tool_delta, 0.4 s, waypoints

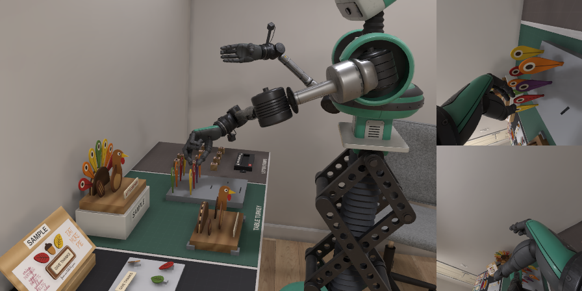R 80 131 1627, -37 1 -93, -93 5 37, 96, tips 15 -12 123, 21 106 124, 4 106 125, -13 107 122, -28 104 102. L -54 471 1301, -19 64 -74, 98 4 -22, 13, tips 15 -33 125, 24 -61 126, 6 -61 125, -10 -40 66, -21 -39 60. Base. Camera 589, 2 30 95, 100 -5 0

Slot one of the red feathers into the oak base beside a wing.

R500500500 L520501517501499499501t500500500r500500500l500500500 B500500500
